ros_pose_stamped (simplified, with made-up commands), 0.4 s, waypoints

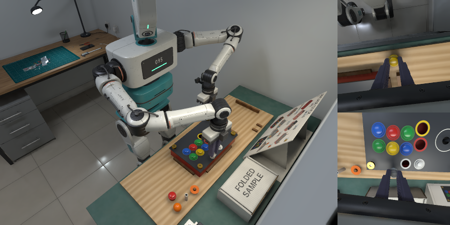R 540 -64 924, 0 0 -100, 13 99 0, 17. L 318 185 850, 0 0 -100, 1 100 0, 23. Base. Camera 813 -588 1681, -54 51 -67, 72 70 -4
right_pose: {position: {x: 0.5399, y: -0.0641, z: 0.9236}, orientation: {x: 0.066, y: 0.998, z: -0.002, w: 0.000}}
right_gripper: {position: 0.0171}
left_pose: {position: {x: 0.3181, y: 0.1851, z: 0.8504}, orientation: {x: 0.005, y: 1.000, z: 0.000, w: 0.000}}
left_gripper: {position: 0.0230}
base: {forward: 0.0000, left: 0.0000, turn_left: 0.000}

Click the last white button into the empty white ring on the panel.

right_pose: {position: {x: 0.5222, y: -0.0262, z: 0.9166}, orientation: {x: 0.067, y: 0.998, z: 0.001, w: -0.003}}
right_gripper: {position: 0.0000}
left_pose: {position: {x: 0.3182, y: 0.1850, z: 0.8505}, orientation: {x: 0.005, y: 1.000, z: -0.001, w: 0.001}}
left_gripper: {position: 0.0005}
base: {forward: 0.0001, left: 0.0001, turn_left: 0.000}
